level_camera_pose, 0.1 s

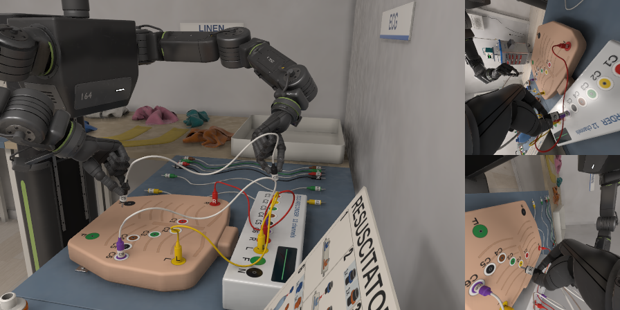R -204 274 664, 60 78 -14, 21 2 98, 2, tips 15 30 105, 13 50 105, 5 38 52, -9 36 47, -18 35 43. L 85 263 746, 19 73 -65, 98 -16 10, 2, tips 14 -29 105, 13 -49 105, 6 -38 53, -9 -36 47, -19 -35 43. Base. Camera 431, 0 30 95, 100 0 0
R449569416560578486521502598002t500500500i500500500m500500500r500500500l500500500 L521566437519573435598484510002t500500500i500500500m500500500r500500500l500500500 B500500500

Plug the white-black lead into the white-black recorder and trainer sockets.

R448578412571568482522503597000t501509497i502490496r500500499l500499500 L519574429522566428596499528000t501488496i502513496l501500500
